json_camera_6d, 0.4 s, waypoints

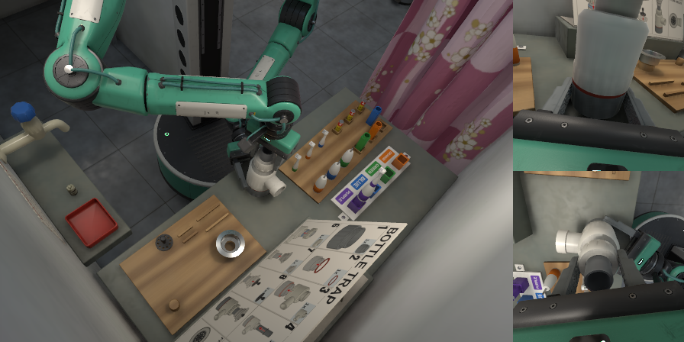R 22 -31 894, -13 50 85, -83 -53 19, 53. L 6 27 1001, 30 88 -37, -94 21 -25, 71. Base. Camera 1696, 11 -49 -86
{"right": {"position": [0.022, -0.031, 0.894], "rotation": [-0.549, 0.681, -0.485, -0.826, -0.531, 0.188], "gripper": 0.053}, "left": {"position": [0.006, 0.027, 1.001], "rotation": [0.144, -0.421, -0.896, -0.944, 0.213, -0.252], "gripper": 0.071}, "base": [0.000, 0.000, 0.000]}

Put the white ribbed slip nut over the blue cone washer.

{"right": {"position": [0.023, -0.030, 0.895], "rotation": [-0.817, 0.438, -0.375, -0.563, -0.747, 0.354], "gripper": 0.048}, "left": {"position": [0.006, 0.027, 1.001], "rotation": [0.148, -0.419, -0.896, -0.944, 0.212, -0.255], "gripper": 0.064}, "base": [0.000, 0.000, 0.000]}
